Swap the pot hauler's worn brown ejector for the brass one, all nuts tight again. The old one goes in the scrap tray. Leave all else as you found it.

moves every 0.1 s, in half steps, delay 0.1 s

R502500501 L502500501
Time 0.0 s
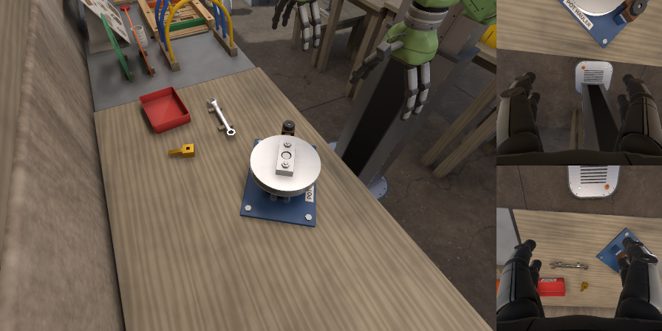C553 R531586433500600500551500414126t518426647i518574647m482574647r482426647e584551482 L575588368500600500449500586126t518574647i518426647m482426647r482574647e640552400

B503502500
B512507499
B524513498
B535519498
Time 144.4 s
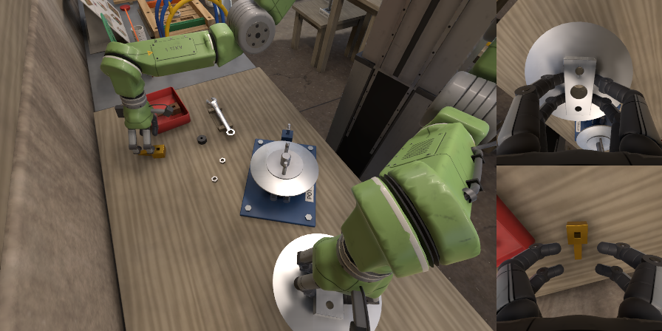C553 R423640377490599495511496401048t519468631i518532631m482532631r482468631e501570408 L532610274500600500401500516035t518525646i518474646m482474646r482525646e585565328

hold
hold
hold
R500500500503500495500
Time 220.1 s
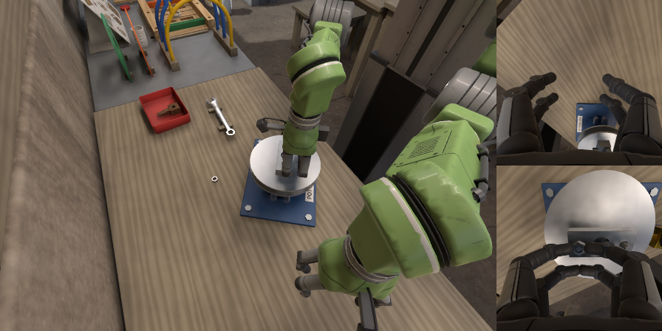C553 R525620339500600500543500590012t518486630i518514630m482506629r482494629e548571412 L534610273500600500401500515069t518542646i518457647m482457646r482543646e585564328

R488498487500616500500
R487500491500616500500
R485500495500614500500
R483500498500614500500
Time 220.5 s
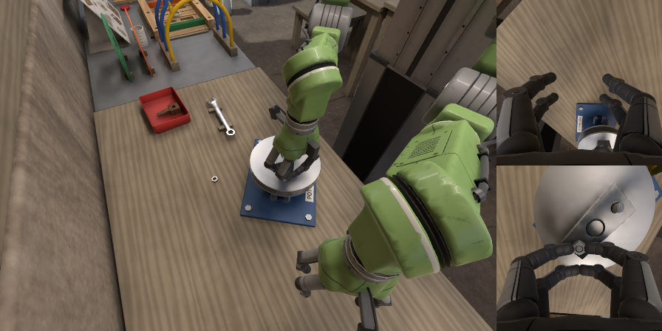C553 R522620337500600500596500527012t518486630i518514631m482506630r482494630e547572409 L534610273500600500401500515069t518542646i518457647m482457646r482543646e585564328

R483500503500614500500
R484498505500614500500
R484500510500614500500
R485500512498616499500
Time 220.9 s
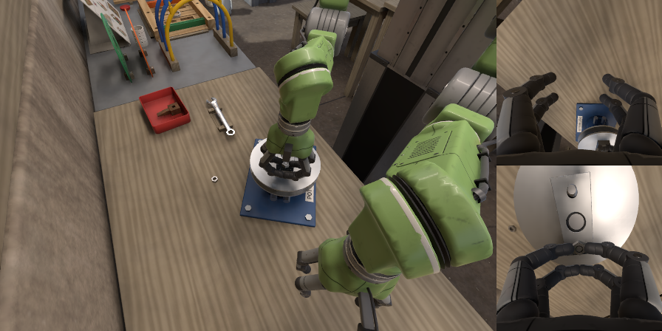C553 R519620337500600500590500456012t518486630i518514631m482506630r482494630e546574408 L534610273500600500401500515069t518542646i518457647m482457646r482543646e585564328

R488500514498616499500
R492500516500614500500
R495500520500614500500t500503499i500495498m500496498r500504498
R497500519500614500500t500501500i500500501m500499500r500501500
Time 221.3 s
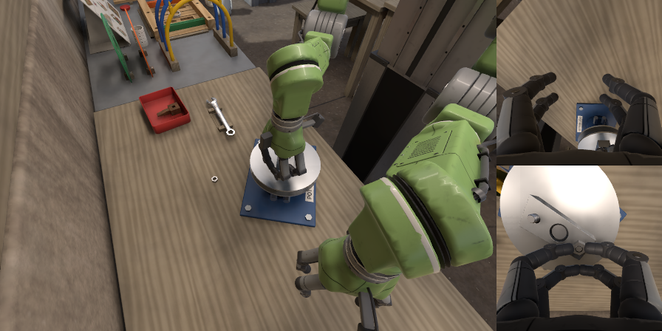C553 R517620340500600500526500403012t518486630i518514631m482506630r482494630e546576410 L534610273500600500401500515069t518542646i518457647m482457646r482543646e585564328

R501496512500564500500t500499500i500501500m500501500r500499500
R501490498500472500500t500498500i500502500m500502500r500498500
R502488487500408500500t500498499i500502499m500502499r500498499
R505486485500386500500t500497499i500502499m500503499r500497499
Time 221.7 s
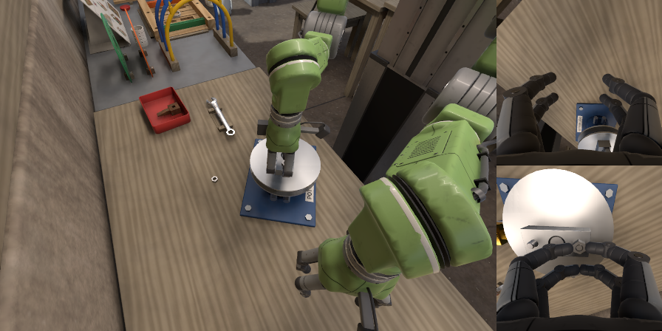C553 R516619341500600499509499400016t518484630i518516631m482508630r482492630e545576409 L534610273500600500401500515069t518542646i518457647m482457646r482543646e585564328

R509488487500384500500t500494500i500507500m500512501r500488501
R513492488500386500500t500496501i500505500
R515496492499386502500i500502500
R516498495499386502500m500504500r500496500
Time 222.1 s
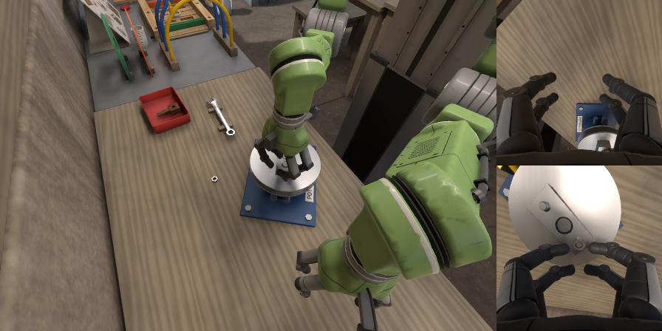C553 R518617337500600500581500441027t518479631i518522631m482518631r482482631e546573407 L534610273500600500401500515069t518542646i518457647m482457646r482543646e586564328

R516500499500388500500
R519500503500388500500
R517500506500386500500
R516498508499386502500
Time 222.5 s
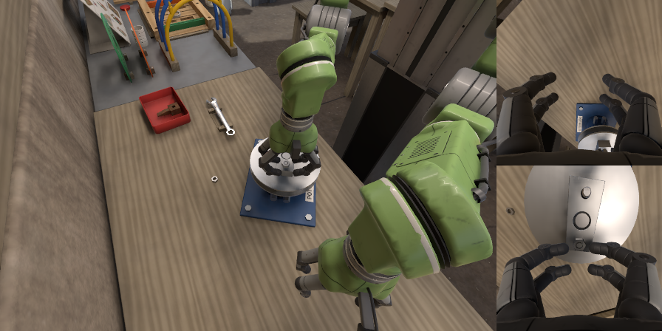C553 R522618337500600500595500530026t518479631i518521631m482520631r482480631e547571408 L534610273500600500401500515069t518542646i518457647m482457646r482543646e585564328

R516502513500388500500
R515508514500388500500
R510512516500386500500t500507500i500495500m500495500r500505500
R506512519500382500500
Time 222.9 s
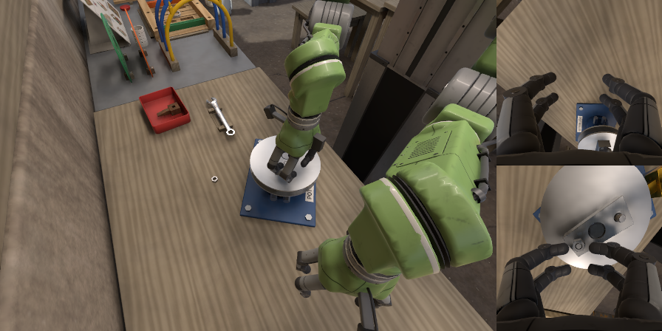C553 R525619339500600500551500586026t518479631i518521631m482520631r482480631e548570412 L534610273500600500401500515069t518542646i518457647m482457646r482543646e586564328

R503510517499408502500i500495500m500495500r500505500
R502504510499454502500t500498500i500495500m500495500r500505500
R502500505500488500500i500495500m500495500r500505500
Ri500499500m500495500r500505500
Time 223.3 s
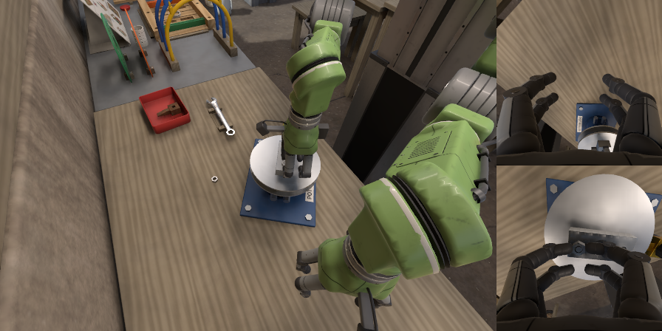C553 R525621341499600500500500600016t518483631i518515631m482514631r482486631e549570414 L534610273500600500401500515069t518542646i518457647m482457646r482543646e585564328

Rm500495500r500505500
Ri500501499m500495500r500505500
Rm500495500r500505500
Rt500502499i500498499m500499499r500501499
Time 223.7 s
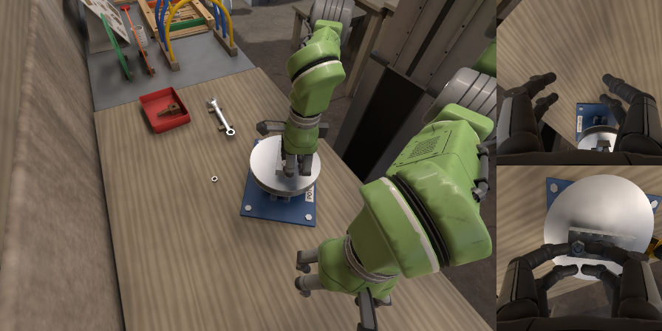C553 R525620341500600500500500600017t518482631i518515631m482507631r482493631e549570414 L534610273500600500401500515069t518542646i518457647m482457646r482543646e585564328

Rt500505498i500494498m500497498r500503498
Rt500507497i500491496m500494495r500506495
Rt500507497i500490495m500492495r500508495
R499498497500526500500
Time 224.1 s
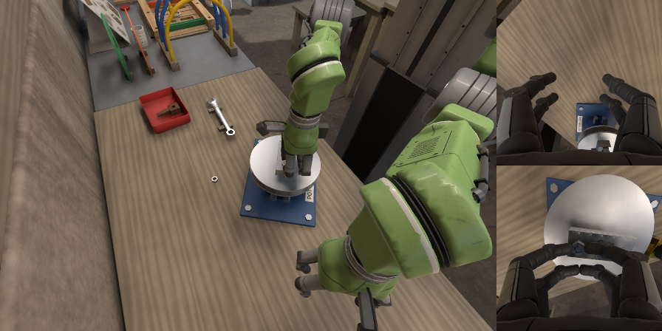C553 R525621341500600500501500600013t518485630i518513630m482506629r482494629e549570414 L534610273500600500401500515069t518542646i518457647m482457646r482543646e585564328

R498498490500570500500i500490495
R496498487498602499500
R492498485498614499500
R488498487500616500500
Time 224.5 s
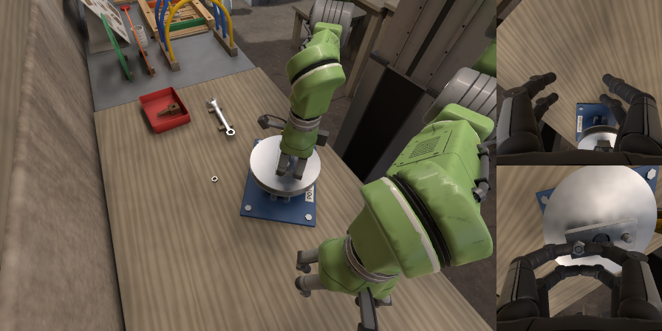C553 R525621339500600499552500585012t518485630i518514630m482506629r482494629e548571411 L534610273500600500401500515069t518542646i518457647m482457646r482543646e585564328

R487498491500614500500
R485500495500614500500
R483500498500614500500
R481498502500614500500
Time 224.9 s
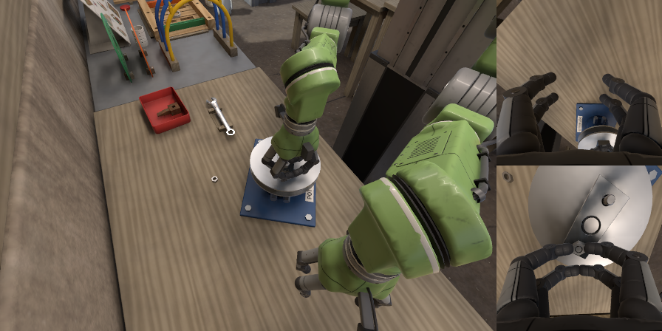C553 R521621337500600500600500507012t518486630i518514631m482506629r482494629e547573408 L534610273500600500401500515069t518542646i518457647m482457646r482543646e585564328

R482498504500614500500
R484500510500616500500
R485498512500614500500
R487498516500614500500
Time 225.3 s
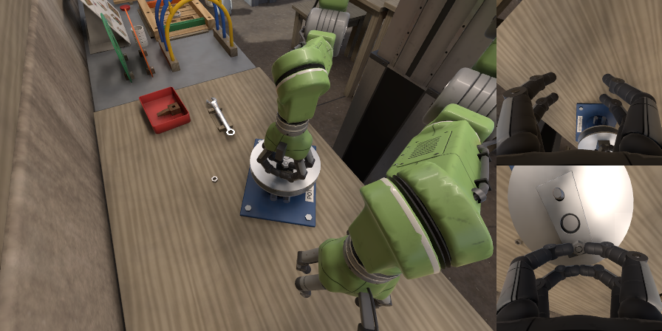C553 R518621337500600500578500437012t518486630i518514631m482506629r482494629e546574408 L534610273500600500401500515069t518542646i518457647m482457646r482543646e585564328

R491500518500614500500
R493500519500614500500t500503499i500495498m500496499r500504499
R496498521498614499500t500501500i500500501m500499500r500501500
R500496513498562499500t500499500i500501500m500501500r500499500
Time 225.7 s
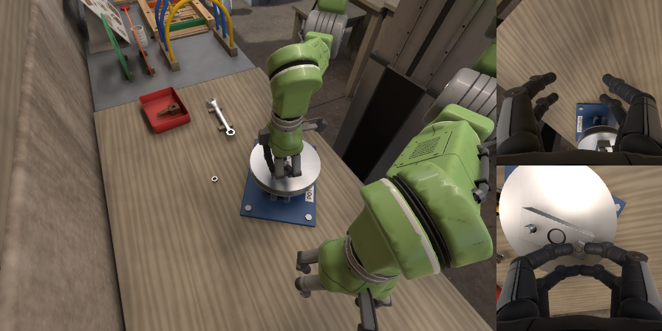C553 R517621341500600500505500400013t518485631i518514631m482506630r482494630e546576411 L534610273500600500401500515069t518542646i518457647m482457646r482543646e586564328

R501492498500472500500t500498499i500501499m500502499r500498499
R502486487502408501500t500498499i500501499m500502499r500498499
R505484485502388501500t500497500i500502500m500503500r500497500
R511488487500386500500t500494500i500507500m500511501r500489501
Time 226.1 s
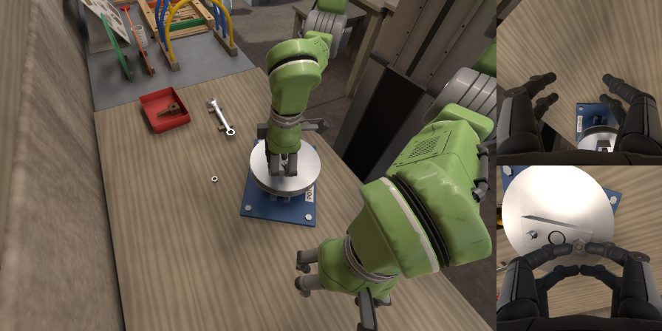C553 R516619340500600500530500404017t518483630i518516631m482508629r482492629e545575408 L534610273500600500401500515069t518542646i518457647m482457646r482543646e585564328

R513494491500386500500t500496500i500505500m500511501r500489501
R514498494500386500500i500502500
R516500495500386500500t500501501m500504501r500496501
R517500497500386500500
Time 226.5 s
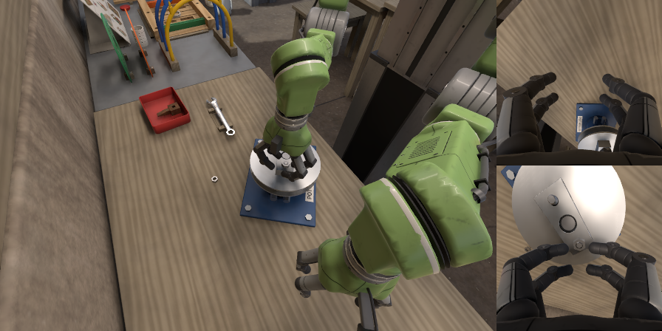C553 R520618337500600500595500468026t518479630i518520631m482519630r482481630e546572407 L534610273500600500401500515069t518542646i518457647m482457646r482543646e586564328

R517500502500386500500
R517498506500388500500m500501500r500499500
R518498509500386500500
R517502511500386500500
